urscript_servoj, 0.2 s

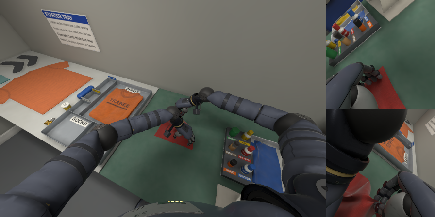R joints 55 49 -73 92 82 -46 -24, 548 -174 105, 1 1 -100, 53 85 1, 0, tips 15 39 123, 21 54 125, 4 55 125, -13 49 122, -27 51 109. L joints 56 -5 -87 62 83 -63 -61, 413 -163 29, 7 11 -99, 52 85 12, 72, tips 15 -6 124, 21 -92 126, 4 -93 125, -13 -93 122, -28 -90 109. Torso joints 800. Base. Head -8 50. Camera 126 -11 687, 64 -9 -77, -14 -99 0
servoj([0.9663, 0.8522, -1.2684, 1.6053, 1.4277, -0.7995, -0.4125]) # right
rq_move(255) # right
set_thumb([0.015, 0.039, 0.123]) # right
set_index([0.021, 0.054, 0.125]) # right
set_middle([0.004, 0.055, 0.125]) # right
set_ring([-0.013, 0.049, 0.122]) # right
set_little([-0.027, 0.051, 0.109]) # right
servoj([0.9831, -0.0919, -1.5150, 1.0789, 1.4561, -1.1021, -1.0618]) # left
rq_move(64) # left
set_thumb([0.015, -0.006, 0.124]) # left
set_index([0.021, -0.092, 0.126]) # left
set_middle([0.004, -0.093, 0.125]) # left
set_ring([-0.013, -0.093, 0.122]) # left
set_little([-0.028, -0.090, 0.109]) # left
set_torso([0.800])
set_base([0.000, 0.000, 0.0000])
set_head([-0.1372, 0.8735])

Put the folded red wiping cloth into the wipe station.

servoj([0.9660, 0.8523, -1.2684, 1.6047, 1.4281, -0.7991, -0.4135]) # right
set_thumb([0.016, 0.052, 0.118]) # right
set_index([0.020, 0.045, 0.122]) # right
set_middle([0.004, 0.050, 0.123]) # right
set_ring([-0.013, 0.048, 0.122]) # right
servoj([0.9879, -0.0848, -1.5072, 1.0851, 1.4640, -1.1110, -1.0652]) # left
rq_move(122) # left
set_thumb([0.015, -0.019, 0.125]) # left
set_index([0.021, -0.081, 0.126]) # left
set_middle([0.004, -0.081, 0.125]) # left
set_ring([-0.013, -0.082, 0.122]) # left
set_little([-0.028, -0.078, 0.109]) # left
set_base([0.000, 0.000, 0.0004])
set_head([-0.1346, 0.8730])
